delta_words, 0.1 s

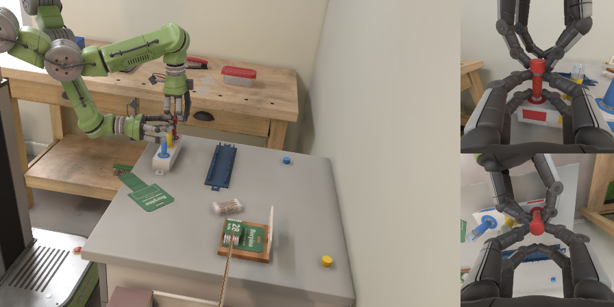R -101 567 1176, 11 99 -2, 26 0 97, 17, tips 18 -16 146, 18 17 146, -18 6 142, -18 -5 142. L -122 610 1181, 100 -1 3, 3 0 -100, 11, tips 18 13 145, 18 -13 146, -18 -13 146, -18 13 146. Base. Camera 679, 6 50 87, 99 -11 0

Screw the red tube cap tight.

R left 4 near 7 cw 26 close 15t500519491i500471486m500486492r500515492 L right 0 tipaway 0 close 11t500482491i500526487m500528485r500472485 B500500500
